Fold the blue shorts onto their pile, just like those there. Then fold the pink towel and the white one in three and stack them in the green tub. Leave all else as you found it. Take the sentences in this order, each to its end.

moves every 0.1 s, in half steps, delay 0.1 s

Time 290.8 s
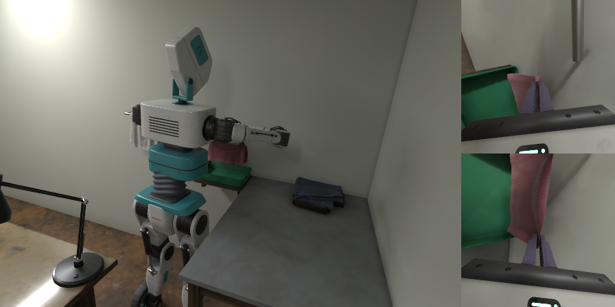C519 R529636677527562574521422558009e567592578 L481636694527562574522422558007e396587680

R510518524511500496500 L510520524513500495500
R505512513508500497500 L507512514
R501504504
hold
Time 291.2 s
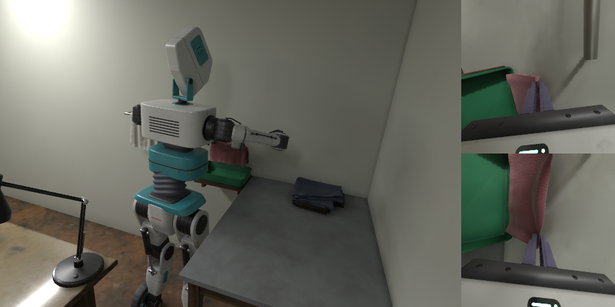C519 R530639681528556578520417553009e566596577 L483639698528556578520417553007e397590679

hold
hold
hold
L500500500502500499500
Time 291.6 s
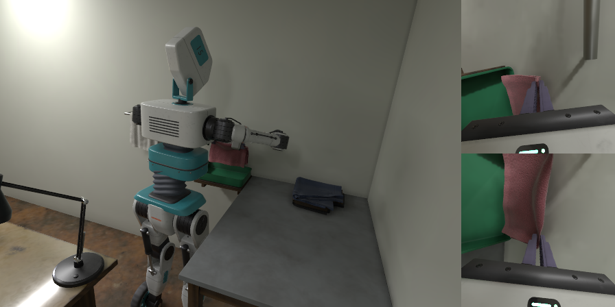C519 R530639681528556578520417553009e566597577 L483639698528556578520417553007e397590679

hold
L500500500
hold
hold
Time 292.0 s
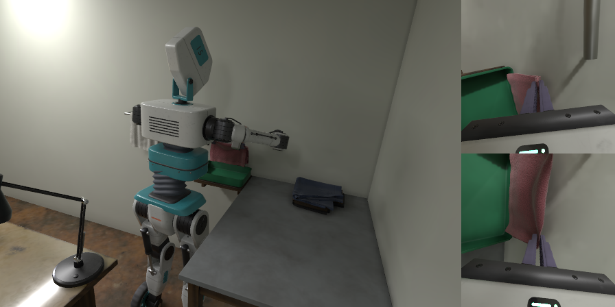C519 R531639680528556578520417553009e566597577 L483639698528556578520417552007e397591679

hold
hold
hold
hold
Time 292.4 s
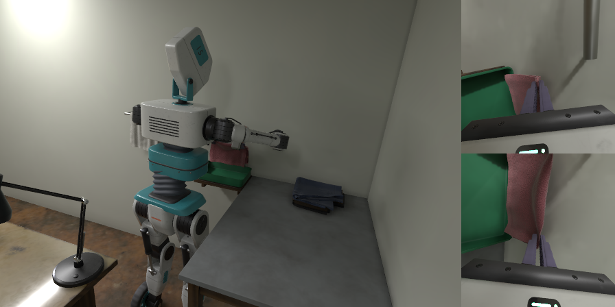C519 R531639680528556578520417553009e566597577 L483639698528556578520417552007e397591679

hold
hold
hold
hold
